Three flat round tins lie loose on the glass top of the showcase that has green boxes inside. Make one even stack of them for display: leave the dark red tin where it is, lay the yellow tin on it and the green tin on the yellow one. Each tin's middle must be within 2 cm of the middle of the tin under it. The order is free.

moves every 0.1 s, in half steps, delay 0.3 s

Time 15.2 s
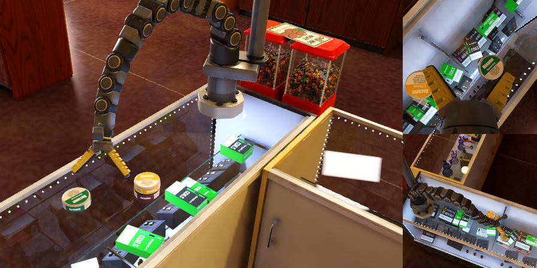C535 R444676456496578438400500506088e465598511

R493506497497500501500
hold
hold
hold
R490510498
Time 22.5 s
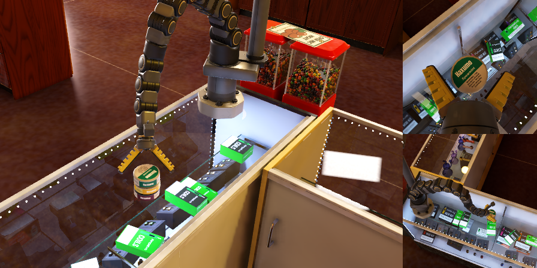C535 R475678465506576435400500492088e482593510

R497444536
R497462525
R499478513
hold
hold
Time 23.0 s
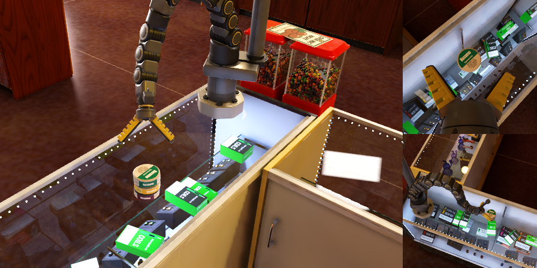C535 R474660475506575435400500492088e485577520

hold
hold
hold
hold
hold
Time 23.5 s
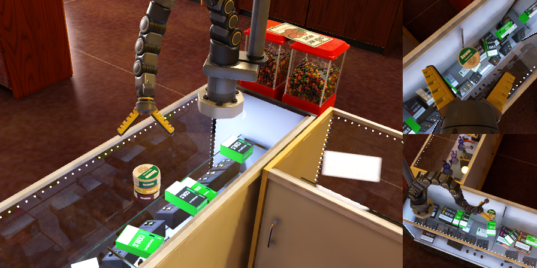C535 R474658476506576435400501492088e486574521

hold
hold
hold
hold
hold
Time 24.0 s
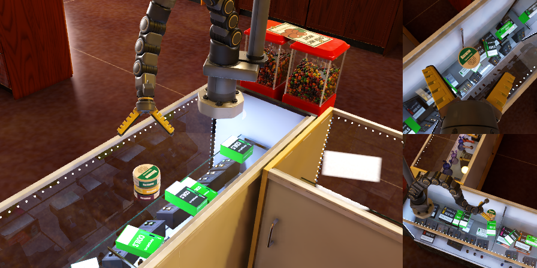C535 R474658476506576435400501491088e486574521

done
